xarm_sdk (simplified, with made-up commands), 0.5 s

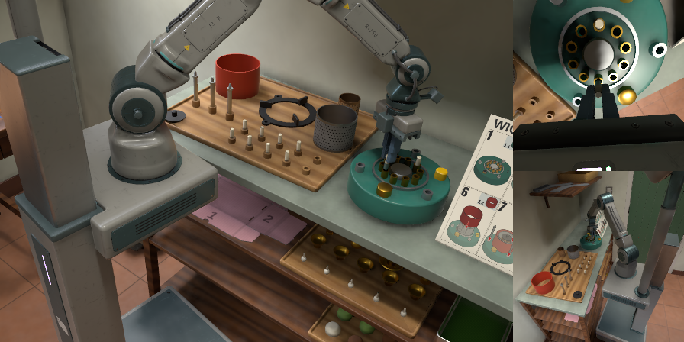R 484 -370 133, 0 0 -100, -36 -93 0, 10. Base. Camera -450 -823 786, 59 55 -59, 71 -71 4
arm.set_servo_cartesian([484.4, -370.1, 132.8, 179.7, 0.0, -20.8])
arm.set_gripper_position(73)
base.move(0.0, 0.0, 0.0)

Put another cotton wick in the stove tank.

arm.set_servo_cartesian([484.8, -370.5, 119.1, 179.7, -0.1, -20.8])
arm.set_gripper_position(51)
